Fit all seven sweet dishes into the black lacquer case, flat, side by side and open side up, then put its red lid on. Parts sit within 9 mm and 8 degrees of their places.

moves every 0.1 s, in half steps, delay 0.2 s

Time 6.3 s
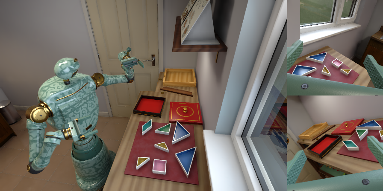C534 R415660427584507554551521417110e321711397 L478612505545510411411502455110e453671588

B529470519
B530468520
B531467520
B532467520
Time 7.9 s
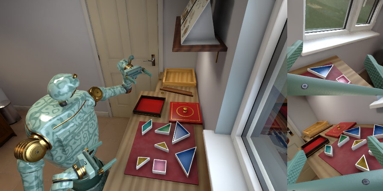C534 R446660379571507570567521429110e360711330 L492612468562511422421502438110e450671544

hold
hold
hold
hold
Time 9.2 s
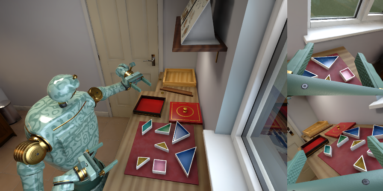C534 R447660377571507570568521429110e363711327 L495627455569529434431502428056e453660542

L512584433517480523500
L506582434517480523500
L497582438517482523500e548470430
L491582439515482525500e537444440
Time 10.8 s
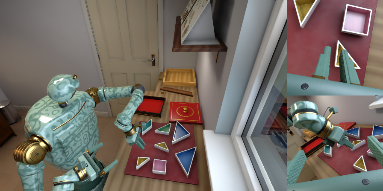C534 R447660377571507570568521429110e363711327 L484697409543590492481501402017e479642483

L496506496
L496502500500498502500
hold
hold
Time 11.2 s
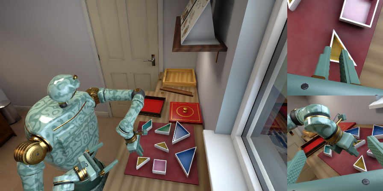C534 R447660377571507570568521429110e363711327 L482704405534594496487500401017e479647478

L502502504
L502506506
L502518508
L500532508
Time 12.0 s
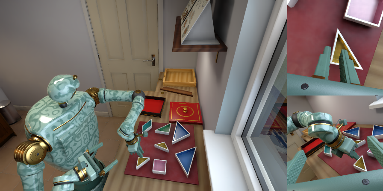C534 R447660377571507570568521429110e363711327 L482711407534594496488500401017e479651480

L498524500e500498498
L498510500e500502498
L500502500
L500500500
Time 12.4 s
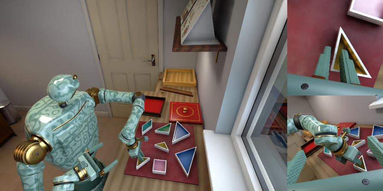C534 R447660377571507570568521429110e363711327 L482719407534594496488500401017e479653479

hold
L498500500500500500483
hold
hold
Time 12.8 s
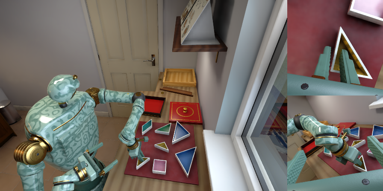C534 R447660377571507570568521429110e363711327 L482720407534594496488500401017e479654479

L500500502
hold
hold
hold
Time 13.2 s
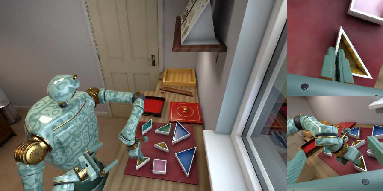C534 R447660377571507570568521429110e363711327 L482720407534594496488500401004e479654479

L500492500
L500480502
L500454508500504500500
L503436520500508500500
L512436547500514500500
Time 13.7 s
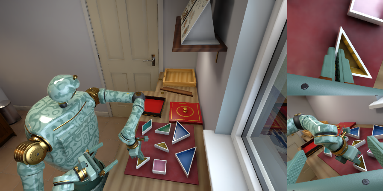C534 R447660377571507570568521429110e363711327 L482718407534594496488500401004e479653479

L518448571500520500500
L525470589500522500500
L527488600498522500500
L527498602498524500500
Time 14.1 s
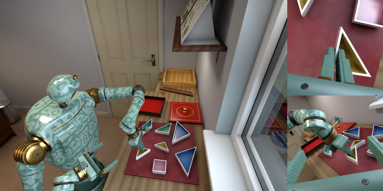C534 R447660377571507570568521430110e363711327 L484705416533594492477500403004e479645492

L526500604500524500500
L526500604500524500500
L527500602500524500500
L527498602500524500500
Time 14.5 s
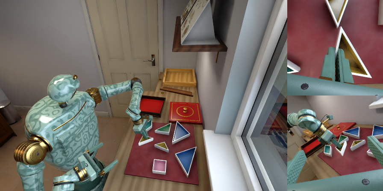C534 R447660377571507570568521430110e363711327 L491704438531594485460499408004e472645518

L527498600500522500500
L525500599500522500500
L525500601500524500500
L527502602500524500500
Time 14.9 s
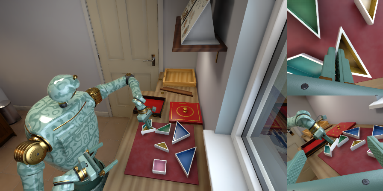C534 R447660377571507570568521430110e363711327 L496704460527594480445498417004e457647540

L527504602500524500500
L527508602500524500500
L527512602500524500500
L527512602500524500500
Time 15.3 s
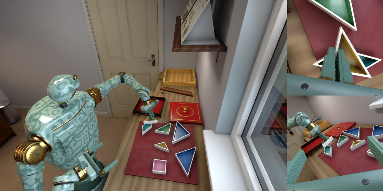C534 R447660377571507570568521430110e363711327 L502705482523594475431497428004e442648552

L527510602500524500500
L523508593500524500500
L520506581500524500500
L513504557500518500500
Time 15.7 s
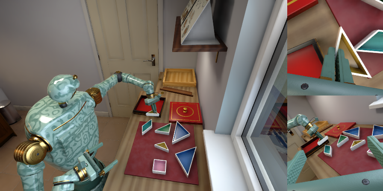C534 R447660377571507570568521429110e363711327 L508708505517594470419496441004e435648556

L506502530502510500500
hold
hold
L500498500
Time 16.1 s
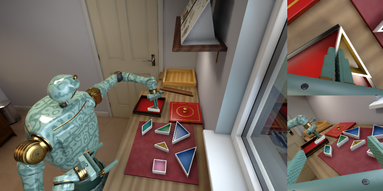C534 R447660377571507570568521429110e363711327 L511709518513594468412496452004e435648556

hold
hold
L498500500
L496504504
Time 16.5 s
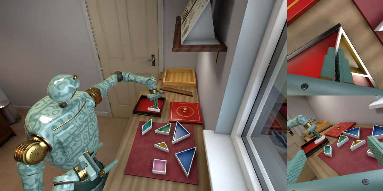C534 R447660377571507570568521429110e363711327 L511709518513594469412496452004e435648556

L496512506
L496520504500500502500
L498530502
L498536502
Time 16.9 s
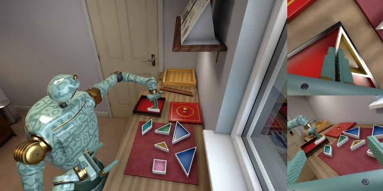C534 R447660377571507570568521429110e363711327 L510711519513594469412496452004e434649556

L500532500
L500528500
L500518500
L498508500498498500510
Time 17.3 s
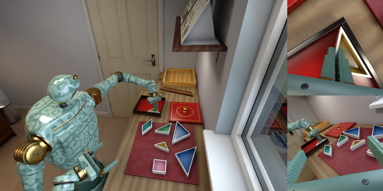C534 R447660377571507570568521429110e363711327 L510718519512594469412495452004e436649555

hold
L500502500500500500500
hold
hold
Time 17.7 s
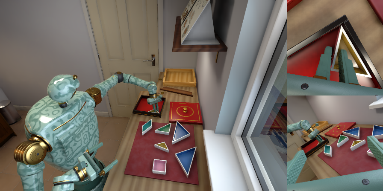C534 R447660377571507570568521429110e363711327 L510720519512594468413495452014e436650555

L498498500
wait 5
L498498500
hold
L500498500
hold
L500494500
L498486500
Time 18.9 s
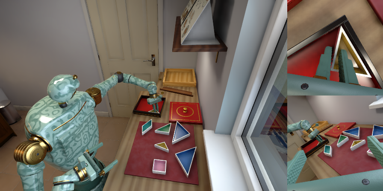C534 R447660377571507570568521429110e363711327 L510720519512594468412495452014e436650555

L500470496500498500500
L503448490500494500500
L510440470498486498500
L519450443498476498500
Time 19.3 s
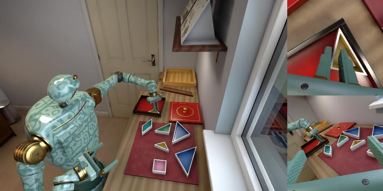C534 R447660377571507570568521429110e363711327 L510715518512594468413495451014e435649555

L526468421498468498503
L531486410496466496500
L531496404496466496500
L533498404496464496500
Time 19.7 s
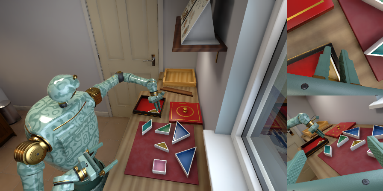C534 R447660377571507570568521429110e363711327 L516706502522593471426496433017e440649553

L533498404498464496500
L533498402498464496500
L533498404498464496500e563500443
L531498406498464496500e564498435
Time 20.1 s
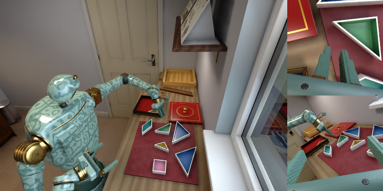C534 R447660377571507570568521429110e363711327 L523706484530592476443497418017e450650547

L531498406498464494500e562500427
L531498404498464494500
L531498406498466496500
L531500406498466496500
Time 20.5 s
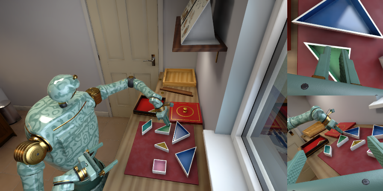C534 R447660377571507570568521429110e363711327 L531706460540590485470498405017e467650528

L531502406500464494500
L529504405502464494500
L529506407500466496500
L531506406500466496500
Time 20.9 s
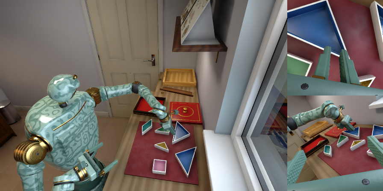C534 R447660377571507570568521429110e363711327 L537706442545589495492499400017e475651511

L529506411502466496500
L526504417502466496500
L519502437502472496500e486494385
L510500464502480496500e486490427
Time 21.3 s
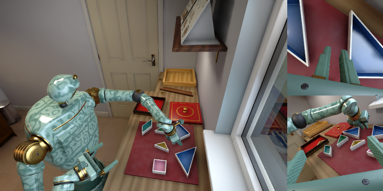C534 R447660377571507570568521429110e363711327 L543708422548588508518500402017e479651483

L505498484e492494464
L502500496500496498500
hold
hold
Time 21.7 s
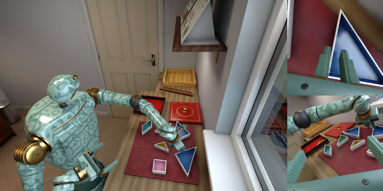C534 R447660377571507570568521429110e363712327 L546708415548586515530500405017e477651465

L500502504
L500508504
L500522504500502500500
L498536502
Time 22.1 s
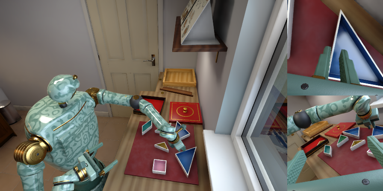C534 R447660377571507570568521429110e363711327 L546708415548586516530500405017e477651464

L498542502
L500538502
L500528500
L498514500
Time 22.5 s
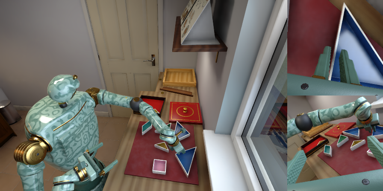C534 R447660377571507570568521429110e363711327 L546716415549586515530500405017e477654465

L498504500
hold
L500500500500500500483
hold
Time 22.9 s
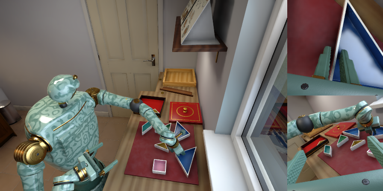C534 R447660377571507570568521429110e363711327 L546719415549586515530500404017e476657464

L498498500
hold
hold
hold
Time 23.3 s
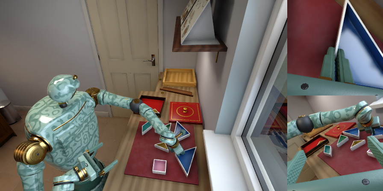C534 R447660377571507570568521429110e363711327 L546719415549586515530500404004e476657464

L500490500
L500478502
L498454508
L493436522500498500500
L485432547
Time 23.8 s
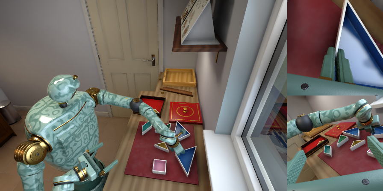C534 R447660377571507570568521429110e363711327 L546716415548586515530501404004e476656464

L480444573498496500500
L477466595
L474486603500496500500
L472496605500494500500
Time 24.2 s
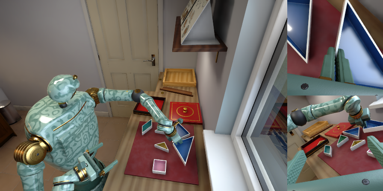C534 R447660377571507570568521430110e363711327 L543704427548586516531500405004e479647477

L472498607500494500500
L472500607498494500500
L472498607
L472498607500496500500
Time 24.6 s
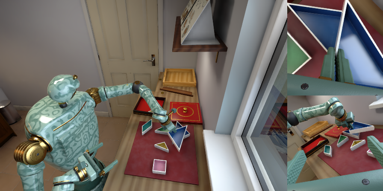C534 R447660377571507570568521430110e363711327 L537703449548586517534500406004e478644501

L472498605500494500500
L472500605498494500500
L472500607498494500500
L472498607
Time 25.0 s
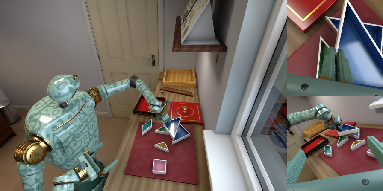C534 R447660377571507570568521430110e363711327 L531703472547586518537499407004e470644522

L472498603500496500500
L472498603500494500500
L474500603
L472502603500496498500
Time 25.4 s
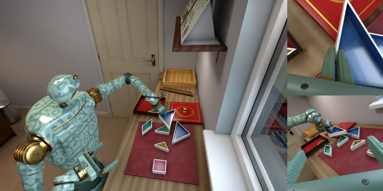C534 R447660377571507570568521430110e363711327 L525704494546587519540498408004e457646540

L472506603498494498500
L472508603
L474512603500496500500
L472512603500494498500
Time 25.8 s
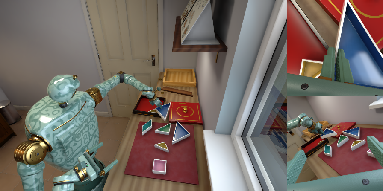C534 R447660377571507570568521430110e363711327 L520705517546587519543497410004e441648552

L473512601
L475510595498496500500e439510521
L478506583498496500500e451512515
L485502555500496498500e465510510
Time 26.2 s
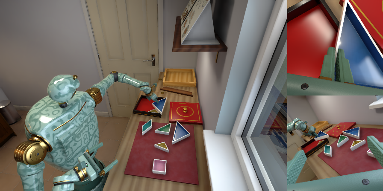C534 R447660377571507570568521430110e363712327 L513708542546587520546497411004e423650560

L492500530
L495500512500498500500
hold
hold
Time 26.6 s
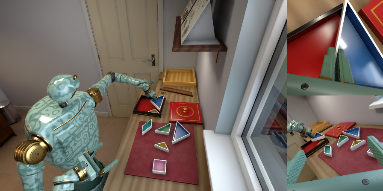C534 R447660377571507570568521429110e363711327 L511709550546586521548497412004e418651561

hold
hold
L498498496498502498500
L498502496
L498506498498502500500
